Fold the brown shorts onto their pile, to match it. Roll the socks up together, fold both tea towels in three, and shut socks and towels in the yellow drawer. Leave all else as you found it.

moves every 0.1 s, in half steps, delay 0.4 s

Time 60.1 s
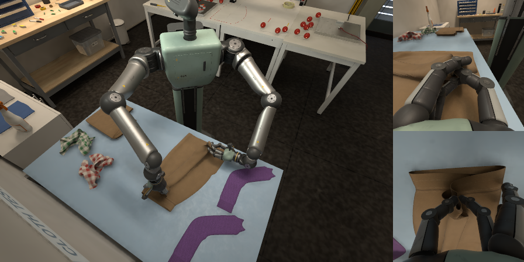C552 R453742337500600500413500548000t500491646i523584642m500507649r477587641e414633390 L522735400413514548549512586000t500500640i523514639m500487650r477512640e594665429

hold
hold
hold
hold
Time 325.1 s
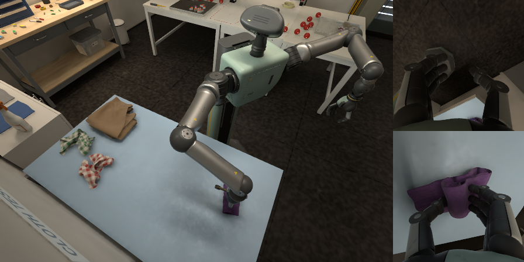C552 R547744332507597525528474592036t500472645i523526647m500526647r477526647e486640350 L706706436500600500528500404044t500531645i523470646m500470647r477470647e707622508

R498502499t500505500i500495500m500495500r500495500
R498502499t500505500i500495500m500495500r500495500
Rt500505500i500495500m500495500r500494500
R498500499503500499500t500505500i500495500m500494500r500494500
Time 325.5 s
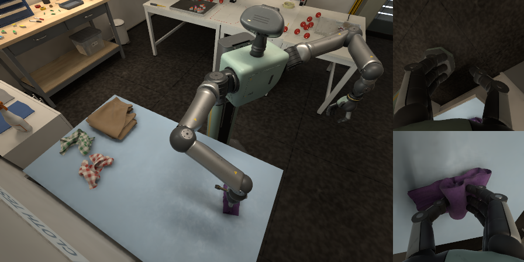C552 R547745332507597524528475593027t500477645i523521647m500521647r477521647e486640350 L706706436500600500528500404044t500531645i523470646m500470647r477470647e707622508

Rt500506500i500494500m500494500r500494500
Rt500506500i500494500m500493500r500494500
Rt500506499i500494499m500493499r500493499
Rt500507499i500493499m500492499r500493499
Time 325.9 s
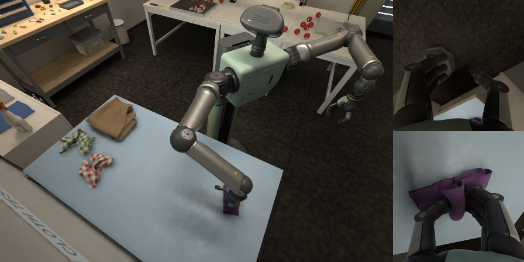C552 R547745331507597525528474593018t500481645i523516647m500517647r477516647e487640350 L706706436500600500528500404044t500531645i523470646m500470647r477470647e707622508

Rt500502499i500493499m500491498r500493499
Rm500496498r500493499
Ri500494499m500497498r500493499
R497500501i500493499r500493499
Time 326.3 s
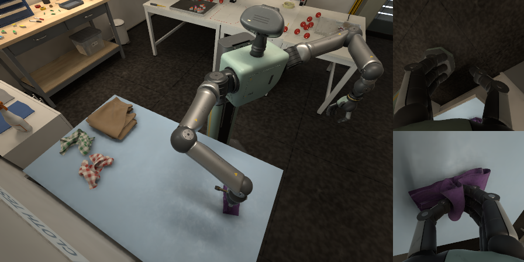C552 R547745331507597525528474592012t500484646i523511647m500514648r477511647e487640350 L706706436500600500528500404044t500531645i523470646m500470647r477470647e707622508

Rr500493499
Ri500493499
Rt500507498i500497498m500497499r500496498
Rt500510496i500496497m500495498r500495497
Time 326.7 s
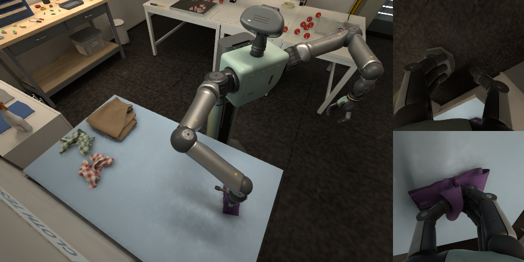C552 R547745331507597525528474592013t500482646i523507647m500513647r477506648e487640350 L706706436500600500528500404044t500531645i523470646m500470647r477470647e707622508

Rt500514495i500494497m500493498r500493497
hold
R499498502
R499488502r500494497
R499480502503504499500
R499474502503506499500
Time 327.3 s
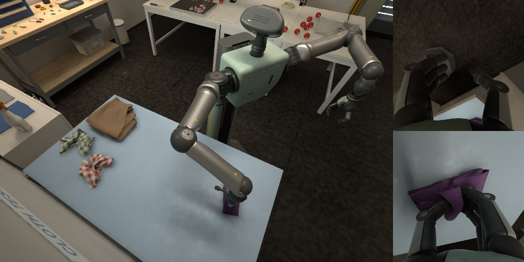C552 R547745331507597525528474592011t500483646i523505647m500512647r477504647e487640350 L706706436500600500528500404044t500531645i523470646m500470647r477470647e707622508

R501470503503510499500m500493497
R504472509503520499500
R506476518502528497500
R511480525502530497500
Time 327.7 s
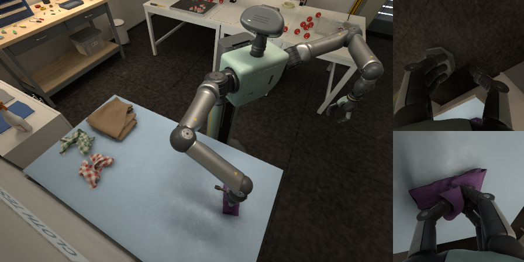C552 R547742331508596526530473591011t500484646i523505647m500512648r477503647e486639351 L706706436500600500528500404044t500531645i523470646m500470647r477470647e707622508

R515484530504530498500
R515490530504528498500e482498510
R515494530504530498500
R514498527505530496500
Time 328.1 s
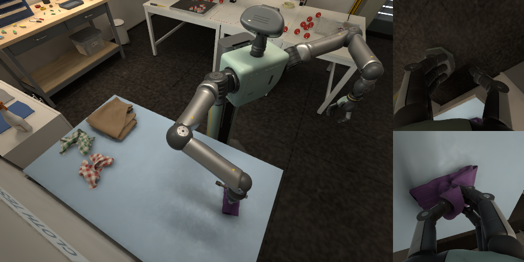C552 R548737334514596526544471585010t500484645i523504647m500512647r477503647e480639353 L706706436500600500528500404044t500531645i523470646m500470647r477470647e707622508

R513500529506530494500
R514500527504530493500
R515500525504528493500
R513502524506528494500
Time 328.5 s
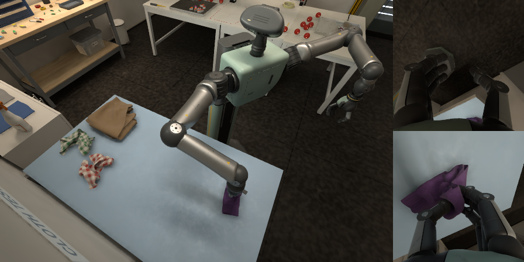C552 R552735340521595525561468572010t500484645i523504647m500512647r477503646e475640356 L706706436500600500528500404044t500531645i523470646m500470647r477470647e707622508

R513502524506530494500
R513504524506528490500
R514506520506526487500
R515510518507526485500
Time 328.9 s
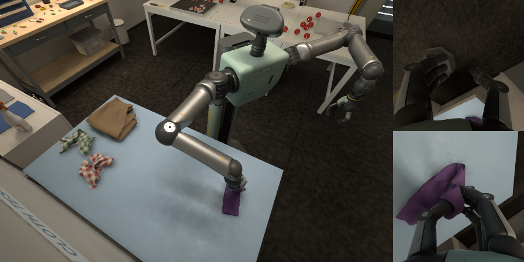C552 R555735346531592522575462554010t500485645i523504647m500512647r477503646e470642360 L705706436500600500528500404044t500531645i523470646m500470647r477470647e707622508

R516512516507524485500
R510510511506518487500
R507506509503512490500
hold
